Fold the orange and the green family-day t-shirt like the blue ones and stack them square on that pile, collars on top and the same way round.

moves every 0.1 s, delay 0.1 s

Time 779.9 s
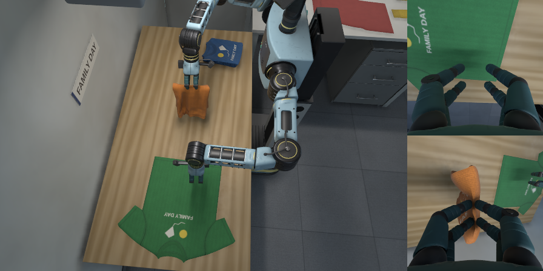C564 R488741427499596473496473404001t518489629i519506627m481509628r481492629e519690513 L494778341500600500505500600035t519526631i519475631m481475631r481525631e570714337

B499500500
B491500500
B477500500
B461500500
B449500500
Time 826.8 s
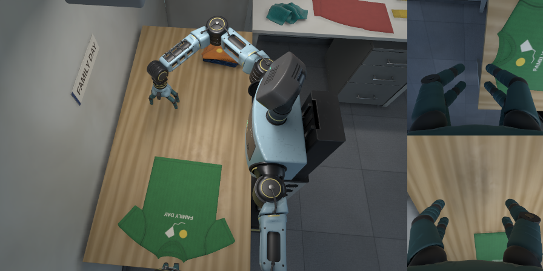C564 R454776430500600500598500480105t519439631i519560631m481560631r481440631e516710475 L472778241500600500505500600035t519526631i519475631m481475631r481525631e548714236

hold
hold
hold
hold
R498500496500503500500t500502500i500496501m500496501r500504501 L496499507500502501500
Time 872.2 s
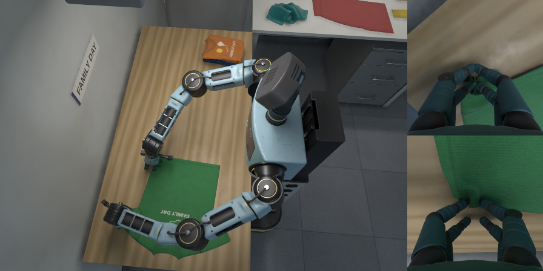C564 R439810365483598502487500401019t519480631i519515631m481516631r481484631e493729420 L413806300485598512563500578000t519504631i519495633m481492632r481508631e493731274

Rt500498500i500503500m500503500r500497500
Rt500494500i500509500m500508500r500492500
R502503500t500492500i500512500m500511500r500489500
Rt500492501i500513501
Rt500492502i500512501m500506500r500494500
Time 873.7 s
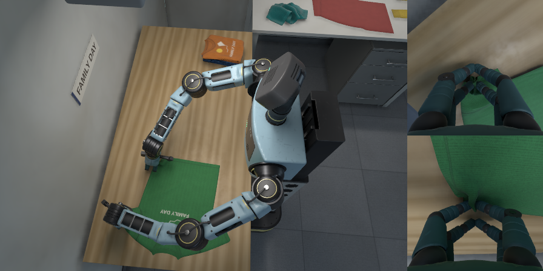C564 R440811364483599503486500401003t518489627i519508626m481507625r481494625e493729420 L413806300485598512563500578000t519504631i519495633m481491632r481508631e493730274

Ri500503503m500504503r500496503
Rt500498501i500503502m500504502r500496502
Rt500495502i500506502m500507503r500493503
R501502500t500491503i500509503m500510503r500490503
Rt500490502i500510502m500510502r500490502
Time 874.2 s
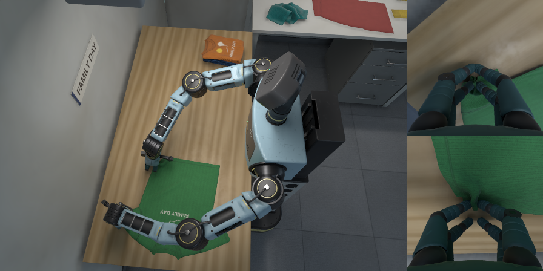C564 R440811364483599502487500401008t518488629i519512629m481513629r481488629e493729420 L413806300485598512563500578000t519504631i519495633m481491632r481508631e493730274

Rt500490502i500510502
Rt500490502i500509502
Ri500508502
Rt501493502i500508502
Rt500501501i500497500m500494499r500506499
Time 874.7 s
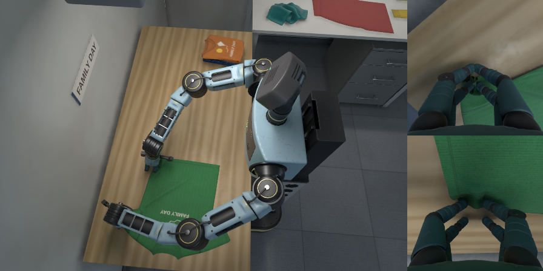C564 R440811364483599502486500401024t518480630i519520630m481521631r481479631e493729419 L414806300485598512563500578000t519504631i519495633m481491632r481508631e493730275

R501503500t500511497i500482494m500481494r500519494
Rt500520492i500469486m500470486r500530486
Rt500521491i500469484m500471484r500529484
Rt500511496i500485493m500486493r500514493
R502500500t500505499i500492497m500494498r500507498
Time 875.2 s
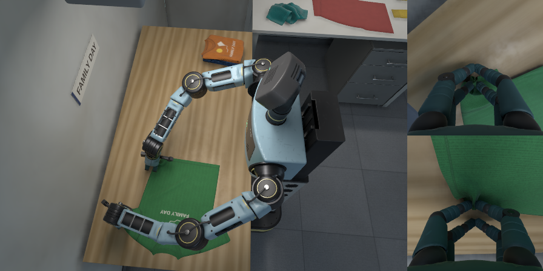C564 R440811364483599503486500401000t518490627i519506626m481505626r481495626e493729419 L413806300485598512563500578000t519504631i519495633m481491632r481508631e493730275

Rt500502501i500497500m500498501r500502501
Rt500500501i500499501m500501501r500499501
Ri500500501m500501501r500499501
Rt500497502i500504502m500504502r500495502
R502501500t500496503i500508503m500507503r500492503
Rt500495503i500509504r500493503
R502502499t500498501i500500501m500499500r500501500
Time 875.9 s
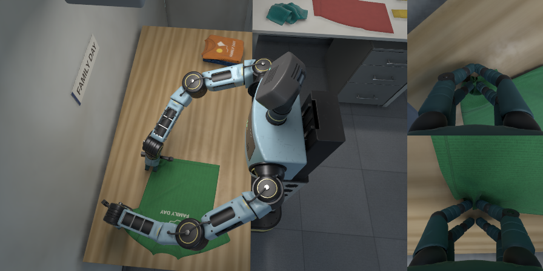C564 R440811364483599502486500401004t518489629i519509629m481510629r481490629e493729419 L413806300485598512563500578000t519504631i519495633m481491632r481508631e493730274

Rt500507497i500486494m500485493r500516493
Rt500514493i500476487m500474486r500526486
Rt500514493i500477487r500523487
Rt500511495i500481490m500483491r500517491
Rt500518491i500473482m500475484r500525483
R501502500t500519489i500471480m500473481r500527481
R501502499i500470480r500528481
Rm500473481
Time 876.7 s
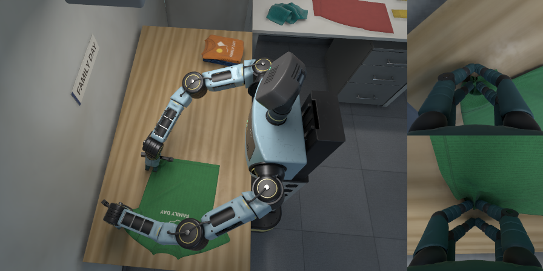C564 R440811363483599502486500401000t518491628i519507628m481505627r481495628e493729419 L413806300485598512563500578000t519504631i519495633m481491632r481508631e493730274

R502501499
hold
hold
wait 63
R503498500500500502500r500528480 L504492500500500501500
R504494500500500504500 L508485499500500503500
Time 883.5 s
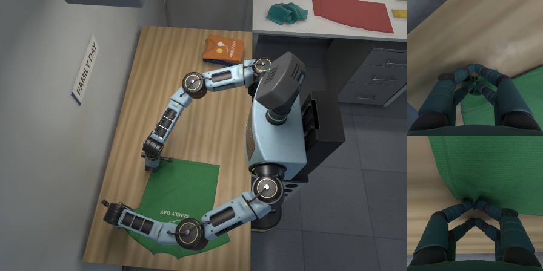C564 R440811363483599502486500401000t518490628i519507628m481505627r481495628e493729418 L413806300485598512563500578000t519504631i519495633m481491632r481508631e493730274

R505489500501500505500 L511478498500500504500
R505486500501500505500 L513475498500500505500
R505484500501500505500 L513474498500500505500
R505483501500500505500 L513473499501500505500
R504483501500500505500t500520489 L512474500501501504500
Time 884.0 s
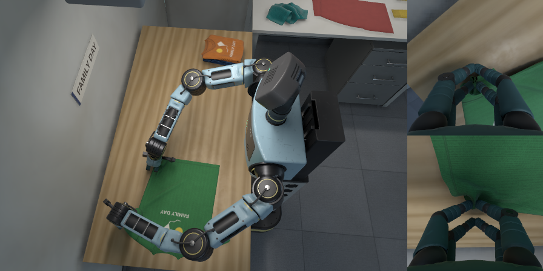C564 R441807362477597503486500401000t518490628i519507628m481505628r481495628e492726421 L417799299480597512563504578000t519504631i519495633m481491632r481508631e497727266

R504482501500500506500 L512473501501501504500
R504482501501500506500 L513472501500501505500e512487483
R503481501501500506500i500470479 L514472501500500505500e513486483
R503480502501500506500e498485503 L514471502501500506500
R502480503501500506500 L515470502501500506500
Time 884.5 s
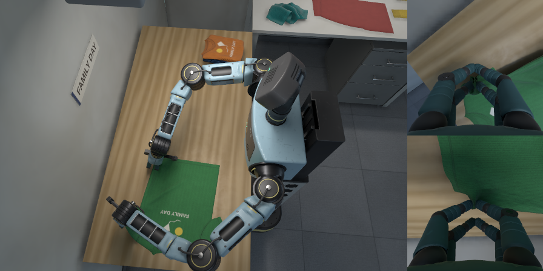C564 R442801362470595504486500401000t518490628i519507628m481505628r481495628e492722424 L421788299473595513563508577000t519504631i519495633m481491632r481508631e503722257

R502479504501500506500 L515470503501500506500
R502478505501500506500 L516469504501500506500
R502477506501500507500 L516468505501500506500
R501475507501500507500 L515467505501500506500
R502475508501500507500 L514467505501500506500
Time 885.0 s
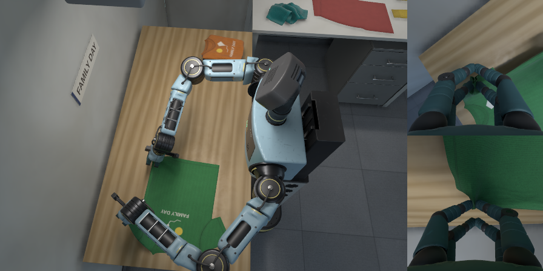C564 R442792364462592505486500401000t518490628i519507628m481505627r481495628e491715427 L426777300465593514562512578000t519504631i519495633m481491632r481508631e510717251

R501474508501500507500 L512468505501500507500
R501474509501499506500 L510468505501499507500
R501473509501499506500 L509469506501499506500
R500472509501499507500 L507468508501499506500
R500471510501500507500e503483509 L506468509500500506500
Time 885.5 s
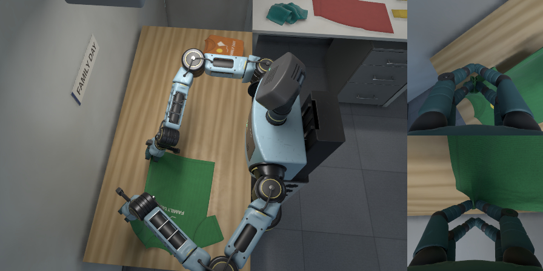C564 R442782367453588506487500401000t518490628i519507628m481505628r481495628e492709432 L431764302456589515560516578000t519504631i519495633m481491632r481508631e515715247

R500470511501500507500e504481510 L505468511500500507500
R500469512501500507500 L505468512501500507500
R500468513501500507500 L505469513501500507500
R499468514501500507500 L504469513501499507500
R499468514501500506500 L503469514501499507500
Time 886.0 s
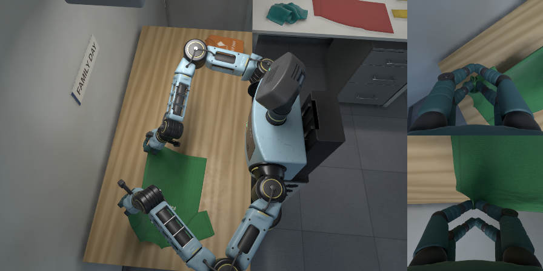C564 R442770371445583507488500401000t518490628i519507628m481505627r481495628e494702437 L432752306449584516558521579000t519504631i519495633m481491632r481508631e517712246

R499468514501499506500 L502469514501499507500
R499468515501499506500 L501469514501500506500
R499469515501499507500 L501468514500500506500
R498469515501500507500 L501469515500500506500
R498470516501500506500e510485514 L500468516500499507500
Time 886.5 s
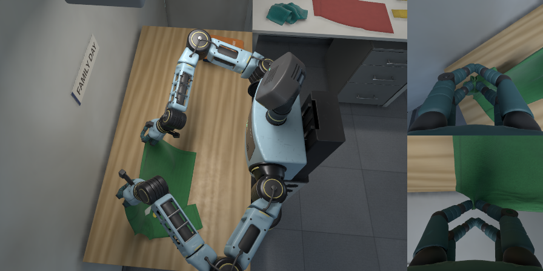C564 R441757376438578507489500401000t518490628i519507628m481505627r481495628e497697443 L432739311441579516555525579000t519504631i519495633m481491632r481508631e516710246

R497469516501500506500e511485514 L500469516501499506500e491489506
R497469517501499506500e511486515 L500469516501499506500
R496469517500499506500e511488515 L500468517501500506500
R496469518500499506500 L500469517500500507500
R496470518500500506500 L500469517500500507500
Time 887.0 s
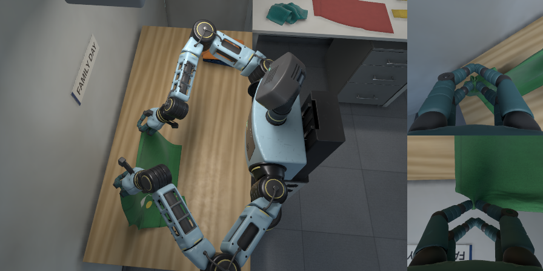C564 R439745382432573507489500401000t518490628i519507628m481505627r481495628e501691449 L432727317435574516552529580000t519504631i519495633m481491632r481508631e513706249

R497470517501500506500 L500469517501499506500
R497470517501500506500 L500469518501499506500
R496469518501499506500 L499469518501499506500
R496470518501499506500 L499470518500499506500
R496469519501499506500 L498469518500499506500
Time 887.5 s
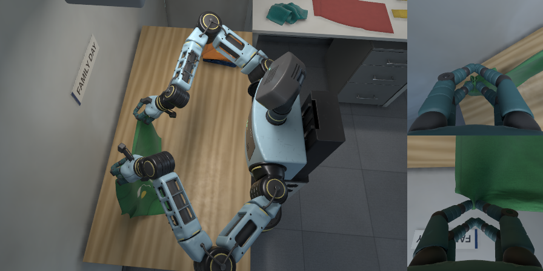C564 R437733389426567507490500400000t518490628i519507628m481505628r481495628e506688455 L431715323429568516549532581000t519504631i519495633m481491632r481508631e509702253

R496470518501500506500 L498470518500499506500
R496470518500500506500 L497470518501499506500
R495471518500500506500 L497471518501500506500
R495472518500499505500e513494512 L497472518501500505500
R495473518501499505500 L497472518500499505500
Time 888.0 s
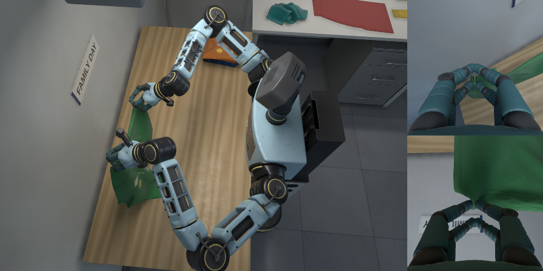C564 R435722396421561507491500400000t518490628i519507628m481505627r481495628e511686461 L429703331424563516546535582000t519504631i519495633m481491632r481508631e504697259

R496474518501499505500 L497474518500499505500
R496475518501500505500 L497474518500499505500
R496475518500500504500 L497475517
R495476518500500504500 L497476517500500504500
R495476518500499504500 L497477517500500504500
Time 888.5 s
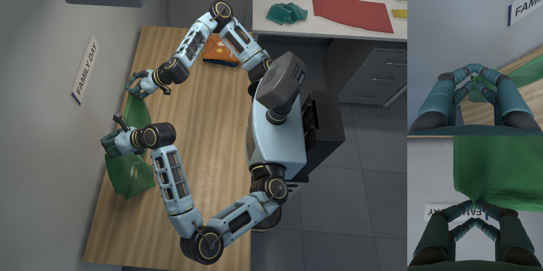C564 R432711403417556507492500400000t518490628i519507628m481505627r481495628e516684466 L427693338420558515543538582000t519504631i519495633m481491632r481508631e500692265

R495477517501499504500 L497478517501499504500
R496478517501499504500 L498478517501499504500
R496479517 L498479517500499504500
R496481516500500503500 L498480516500499504500
R497486512 L498486511
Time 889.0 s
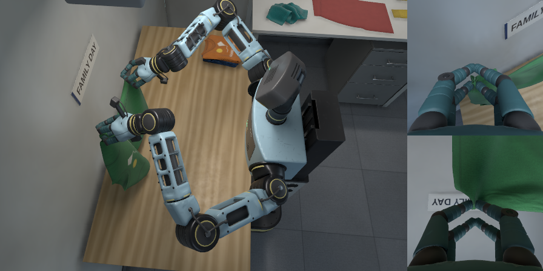C564 R430703410415552506493500400000t518490628i519507628m481505627r481495628e519684469 L426684344417554515540539583000t519504631i519495633m481491632r481508631e498688272

R499492506500500502500
hold
R501498500
L502499499
hold
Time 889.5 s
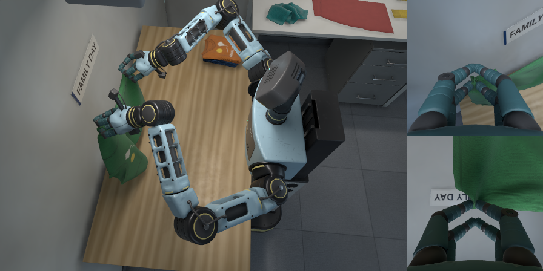C564 R429699413414550506493500400000t518490628i519507628m481505627r481495628e521685471 L425681347416552514539540583000t519504631i519495633m481491632r481507631e497686276

hold
hold
L502500499
R502499499
hold
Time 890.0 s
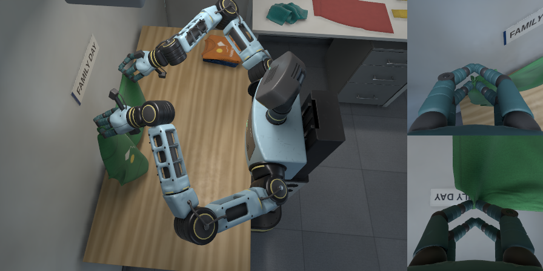C564 R429699413414550506493500400000t518490628i519507628m481505627r481495628e521685471 L425681347416552514539540583000t519504631i519495633m481491632r481507631e497686276

L502499499
hold
hold
hold
hold
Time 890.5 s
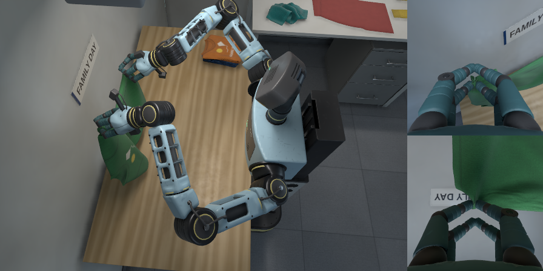C564 R429699413414550506493500400000t518490628i519507628m481505627r481495628e521685471 L425681347416552514539540583000t519504631i519495633m481491632r481507631e497686275

hold
hold
hold
hold
hold
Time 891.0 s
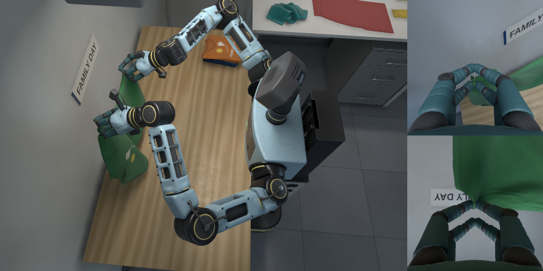C564 R429699413414550506493500400000t518490628i519507628m481505628r481495628e521685471 L425681347416552514539540583000t519504631i519495633m481491632r481507631e497686275

hold
hold
hold
hold
hold
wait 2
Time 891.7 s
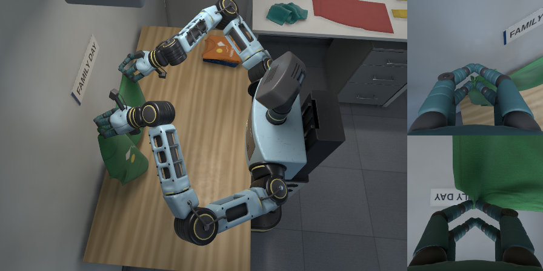C564 R429699413414550506493500400000t518490628i519507628m481505628r481495628e521685471 L425681347416552514539540583000t519504631i519495633m481491632r481507631e497686275

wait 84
R491500500 L491500500
R482501501 L482501500
R475503501e489500490 L475502501
R474503501e489499489 L474503501
R477504501 L478503501
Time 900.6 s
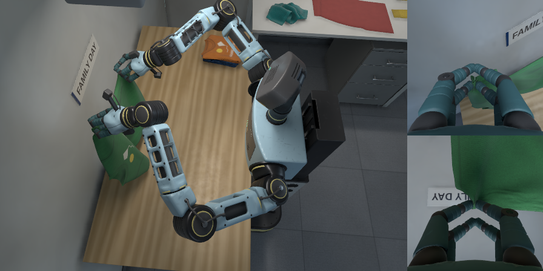C564 R423700413414550506493500400000t518490628i519507628m481505628r481495628e519685469 L420681348416552514539540583000t519504631i519495633m481491632r481507631e496686277

R482503501 L483503501
R488504501 L488503500
R493504500 L492504500
R497505500500499500500 L497505500
R501506500 L501506500500500500500
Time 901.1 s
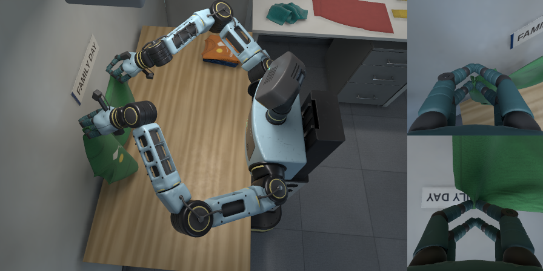C564 R417702413414550506493500400000t518490628i519507628m481505627r481495628e516685466 L413683348416552514539540583000t519504631i519495633m481491632r481507631e494687280

R505507500500500499500 L506507499500500499500
R509508499 L509508499
R512509498500500498500 L512509498500500498500
R514510499500500498500 L514510498
R515511499500500498500 L515511499500500498500
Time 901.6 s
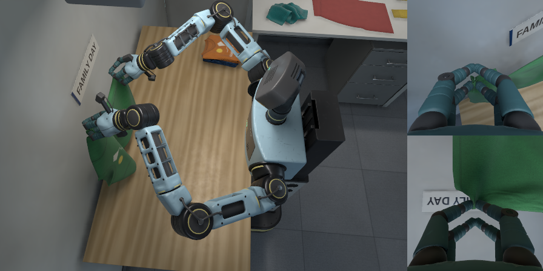C564 R419705413414551506494500400000t518490628i519507628m481505627r481495628e516686467 L415686348417553514539540583000t519504631i519495633m481491632r481507631e494688279

R516511499500500498500 L516511499500500498500
R518512498500500497500 L518512499500500497500
R520512498500500495500 L520512498500500495500e504499493
R523512498500500494500 L523512498499500494500
R526512498500500494500 L526513497499500494500
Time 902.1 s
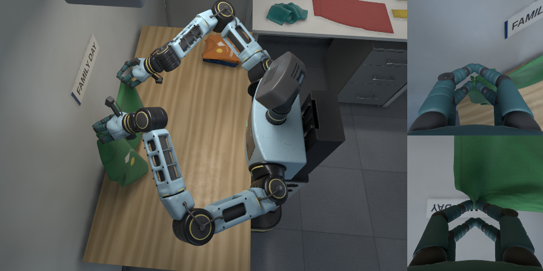C564 R425710413417555506493500400000t518490628i519507628m481505627r481495628e518687470 L422691347419556514541538583000t519504631i519495633m481491632r481507631e495690275

R529513498499500494500e508500507 L529514498499500493500
R531515498499500493500e509500507 L531514498500500493500
R531516498500500493500e509500507 L532515498500500493500
R531516498500500493500 L532515497500500493500
R531516498500500492500 L531516497499500492500
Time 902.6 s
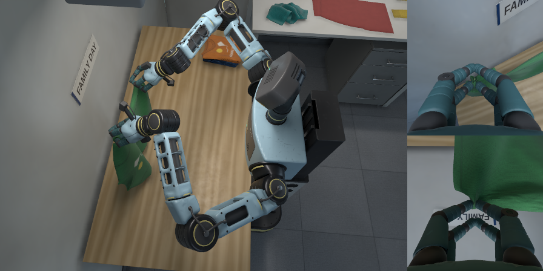C564 R437716412421562505494500400000t518490628i519507628m481505627r481495628e521688473 L433697347424563514544535583000t519504631i519495633m481491632r481507631e497690272

R531517498499500491500 L530517497499500491500
R531518498499500491500 L530517498499500491500
R530519498499500490500 L531518498499500490500
R530519498500500490500 L531519498499500490500
R530519498500500490500 L531520497499500490500
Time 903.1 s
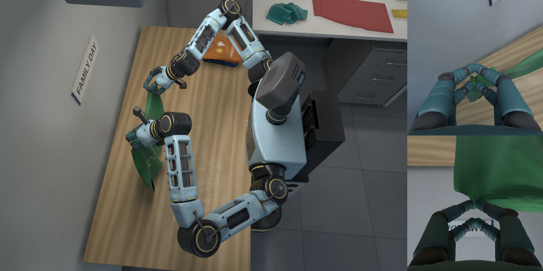C564 R448723411429570504494500400000t518490628i519507628m481505627r481495628e524689476 L445704346432572514548530582000t519504631i519495633m481491632r481507631e499691269

R531520497500500490500 L530520497499500490500
R531521498499500490500 L530520497499500490500
R530521498499500490500e504501502 L530521498499500490500
R530522498499500489500 L530522498499500489500
R529522498500500489500 L530522498499500489500
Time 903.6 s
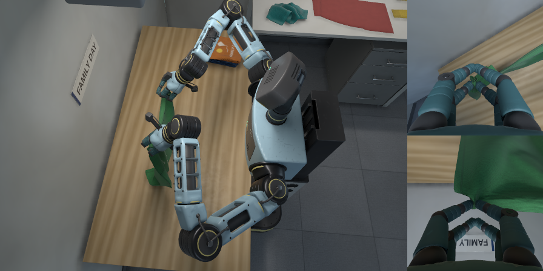C564 R460732411439579504494500400000t518490628i519507628m481505627r481495628e526691477 L457713345441580513552525582000t519504631i519495633m481491632r481507631e499693266

R529523498500500488500 L529523498500500488500
R528524498500500488500 L529523498499500488500
R528525498499500488500 L528524498499500488500
R528525498499500489500 L528525498499500488500
R527524498499500489500 L526524498499500489500
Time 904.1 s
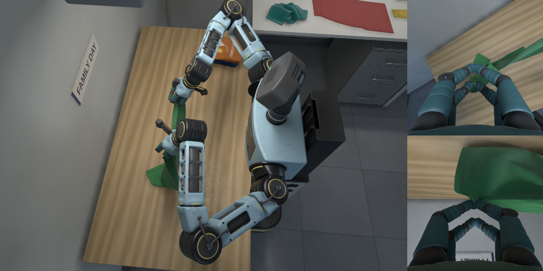C564 R472741410452588503494500400000t518490628i519507628m481505627r481495628e527692479 L468722344455588512555517582000t519504631i519495633m481491632r481508631e499695265

R520517498500500492500 L520517498
R512510499
L505504499500500498500
hold
hold
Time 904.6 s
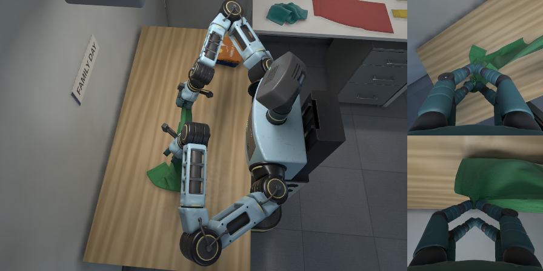C564 R478747409459591503494500400000t518490628i519507628m481505627r481495628e527694479 L474728344462592511556513582000t519504631i519495633m481491632r481508631e499697264

hold
hold
hold
hold
hold
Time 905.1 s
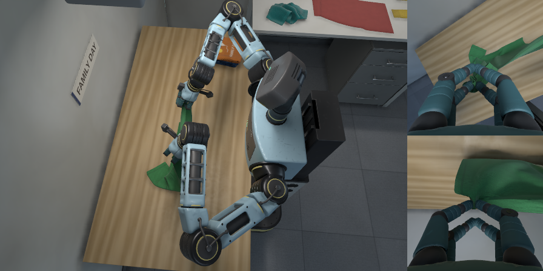C564 R478747409459591503494500400000t518490628i519507628m481505627r481495628e527694479 L474728344462592511556513582000t519504631i519495633m481491632r481508631e499697264

hold
hold
hold
hold
hold
hold
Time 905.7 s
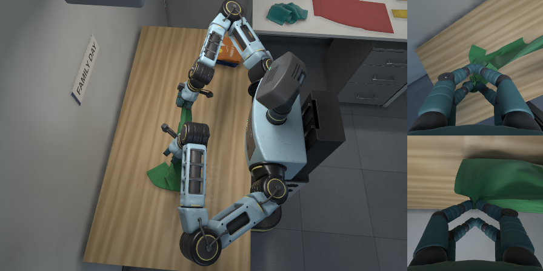C564 R478747409459591503494500400000t518490628i519507628m481505627r481495628e527694479 L474728344462592511556513582000t519504631i519495633m481491632r481508631e499697264

hold
hold
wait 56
R500499500
R498499500 L499499500 B498500500
R496499500 L497499500 B496500500
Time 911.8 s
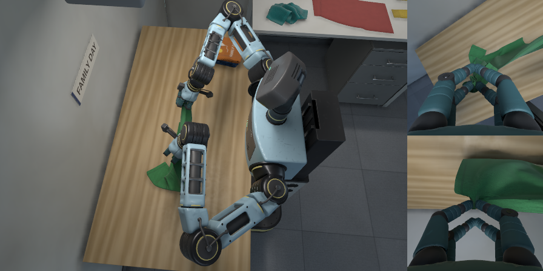C564 R477747410459591503494500400000t518490628i519507628m481505627r481495628e527694479 L474728344462592511556513582000t519504631i519495633m481491632r481507631e499697264

R495499500 L495499500 B494500500
R493499500 L493499500 B492500500
R490500500 L490499500 B490500500
R487500500 L487499500 B488500500
R485500501 L485500501 B487500500
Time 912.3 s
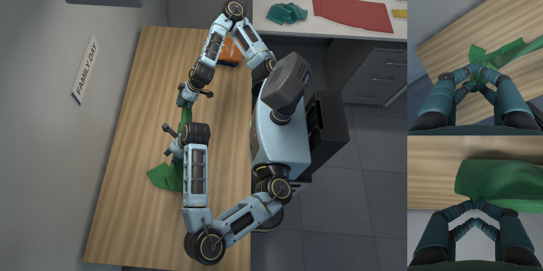C564 R478747409460591503494500400000t518490628i519507628m481505627r481495628e529694478 L475728344462592511556513582000t519504631i519495633m481491632r481507631e502698264

R483499501 L483500501 B486500500
R482499501e494497495 L482500501 B485500500
R481499501 L481500501 B484500500
R480499501 L481499500 B484500500
R480499501 L480499500e498497504 B483500500
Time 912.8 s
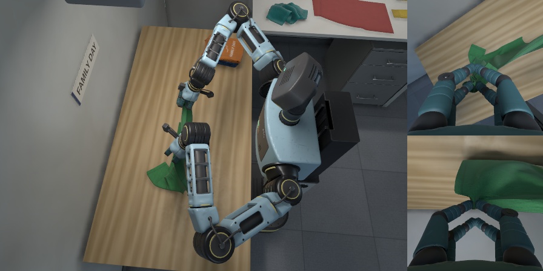C564 R479747409460591503494500400000t518490628i519507628m481505627r481495628e535694476 L475728344463592511556513582000t519504631i519495633m481491632r481507631e509699265

R479500501 L479499500e497498505 B483500500
R480500501 L479499501 B483500500
R481499501 L481499501 B484500500
R481499501 L481500501 B485500500
R482499501 L482499501 B486500500
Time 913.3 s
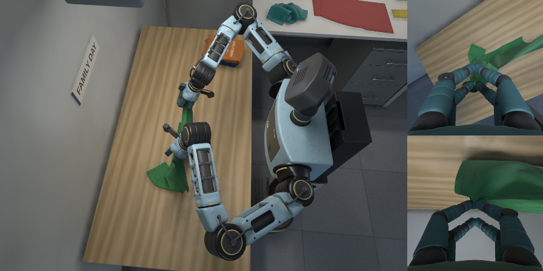C564 R479747409460591503494500400000t518490628i519507628m481505627r481495628e540694473 L475728344463592511556513582000t519504631i519495633m481491632r481507631e516698267

R483500500 L483499501 B487500500
R485499500 L485499501 B489500500
R487499500 L488499500 B491500500
R489499501 L490500500 B492500500
R492500501 L492500500 B493500500
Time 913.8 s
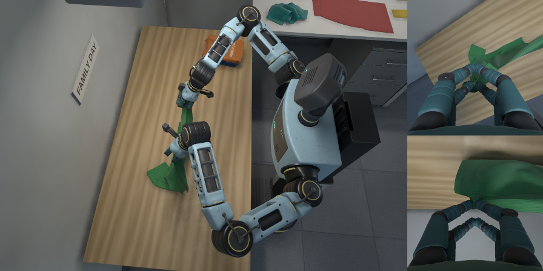C564 R478747409460591503494500400000t518490628i519507628m481505627r481495628e544694471 L475728344463592511556513582000t519504631i519495633m481491632r481507631e521699269

R495499501 L495500500 B495500500
R498499500
hold
hold
hold
